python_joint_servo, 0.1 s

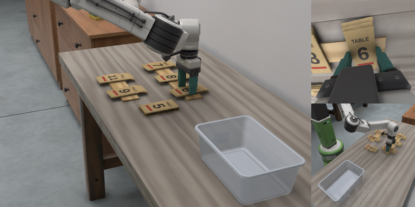R joints 41 67 -107 101 64 -79 62, 827 59 827, 0 0 -100, 7 -100 0, 66. Torso joints 485. Base. Camera 113 -1283 1498, 36 82 -44, 92 -40 0
arm.servo_j([0.714, 1.167, -1.867, 1.762, 1.114, -1.380, 1.083])
arm.gripper.move(0.066)
torso.move(0.485)
base.move(0.000, 0.000, 0.000)

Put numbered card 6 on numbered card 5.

arm.servo_j([0.717, 1.166, -1.872, 1.771, 1.102, -1.381, 1.093])
arm.gripper.move(0.063)
